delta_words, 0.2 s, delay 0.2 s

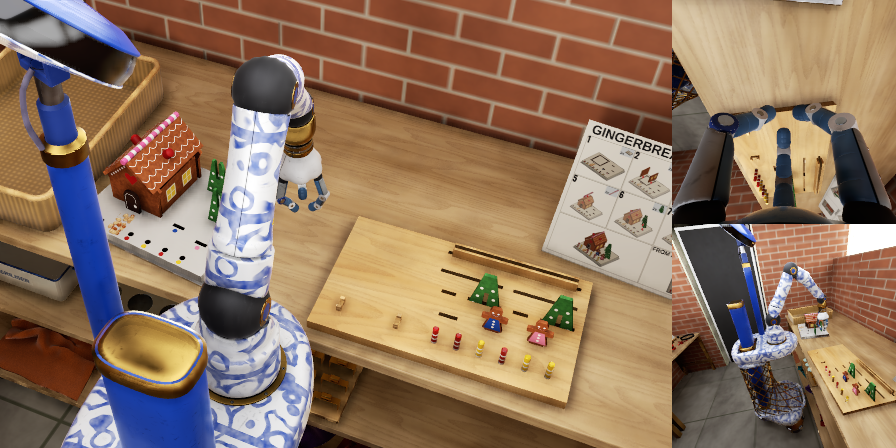R -26 1252 1273, 7 100 4, 83 -8 55, 24, tips 0 -19 147, 18 10 146, -18 10 146. Base. Camera 2216, 2 72 70, 100 -3 0

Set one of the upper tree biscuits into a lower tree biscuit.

R right 90 down 8 near 34 tipaway 3 cw 16 tipright 5 close 1t500500500i500500500m500500500 B500500500
